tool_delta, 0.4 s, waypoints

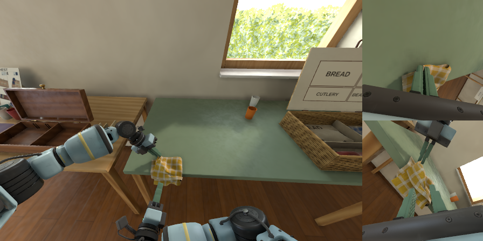R -87 511 201, 10 16 98, 31 -94 12, 30. L -115 514 363, 56 83 -2, 82 -56 -4, 2. Base. Head 3 39. Camera 540, 0 63 78, 100 0 0

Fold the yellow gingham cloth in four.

R499517504522488523500 L500498502501500500502 B500500500
